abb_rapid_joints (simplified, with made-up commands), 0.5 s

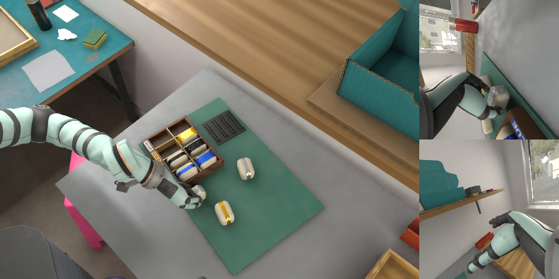R joints -47 111 74 140 -154 68 -48, 451 -254 400, 69 56 -45, 67 -73 12, 81, tips 13 -10 103, 18 89 104, 3 90 105. L joints 37 34 -43 112 44 -68 -6, 500 64 39, 60 14 -79, -23 97 0, 20, tips 13 -16 104, 13 -61 105, 6 -36 60. Torso joints 250. Base. Camera 406 -331 863, 20 52 -83, 90 -43 -6
T_ROB_R: MoveAbsJ [-46.7,111.3,74.0,140.1,-154.4,68.4,-47.9], v10, fine, tool0;
T_ROB_R: g_MoveTo 80.6;
T_ROB_R: Set_thumb [12.6,-10.3,103.3];
T_ROB_R: Set_index [17.8,89.0,104.3];
T_ROB_R: Set_middle [3.4,89.6,105.3];
T_ROB_L: MoveAbsJ [36.7,34.4,-43.4,112.5,44.0,-68.3,-6.2], v10, fine, tool0;
T_ROB_L: g_MoveTo 19.9;
T_ROB_L: Set_thumb [12.8,-16.2,104.5];
T_ROB_L: Set_index [13.1,-61.0,104.9];
T_ROB_L: Set_middle [5.7,-36.4,60.5];
Set_torso [250.1];
Set_base [0.0,0.0,0.0];

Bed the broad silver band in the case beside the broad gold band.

T_ROB_L: MoveAbsJ [39.5,35.7,-41.8,115.7,48.7,-73.6,-3.4], v80, fine, tool0;
T_ROB_L: g_MoveTo 3.9;
T_ROB_L: Set_thumb [12.8,-21.8,103.7];
T_ROB_L: Set_index [12.8,-55.6,104.2];
T_ROB_L: Set_middle [5.7,-36.4,57.5];
Set_base [0.1,-0.1,0.0];
